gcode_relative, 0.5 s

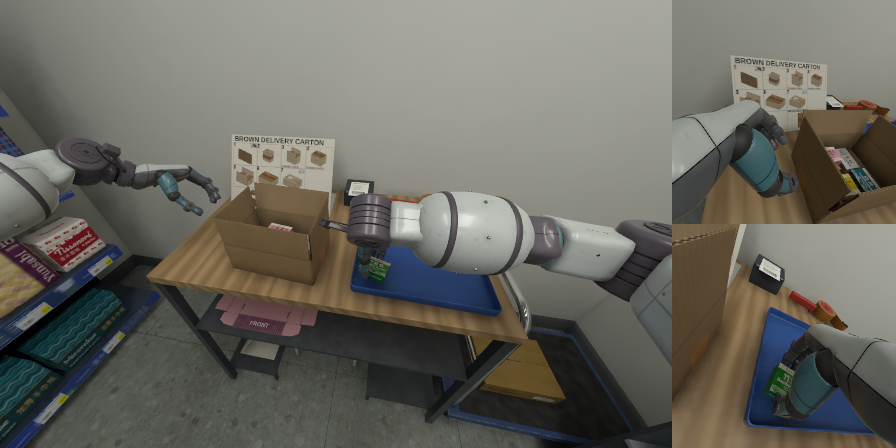R 649 -125 59, -4 1 -100, 85 -53 -4, 49, tips 21 22 153, 30 92 155, 6 92 155. L 804 347 181, -16 -62 -77, -97 25 0, 55, tips 22 -21 153, 29 -96 154, 5 -96 154. Base. Camera 226 -5 535, 79 -4 -62, -6 -100 0

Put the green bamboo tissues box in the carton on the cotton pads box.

T1 G91 G1 X-0.3 Y14.8 Z44.5 A0.4 B-0.5 C18.5 S34.8
T2 G91 G1 X0.0 Y0.0 Z0.0 A0.0 B0.0 C0.0 S54.5
